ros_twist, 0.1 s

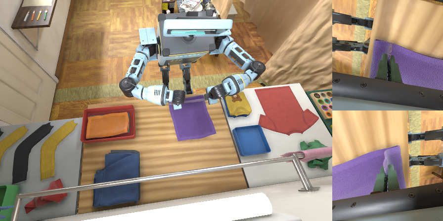R 439 -126 871, -33 0 -94, -94 -2 33, 4. L 435 110 870, -34 -1 -94, 94 3 -34, 4. Base. Camera 942 -287 1835, -43 9 -90, 16 99 2

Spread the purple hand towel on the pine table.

right_twist: {linear: {x: 0.060, y: -0.007, z: -0.072}, angular: {x: 0.01, y: 0.23, z: 0.00}}
right_gripper: {position: 0.000}
left_twist: {linear: {x: 0.055, y: -0.004, z: -0.081}, angular: {x: 0.00, y: 0.24, z: 0.00}}
left_gripper: {position: 0.000}
cmd_vel: {linear: {x: 0.000, y: 0.000}, angular: {z: 0.00}}
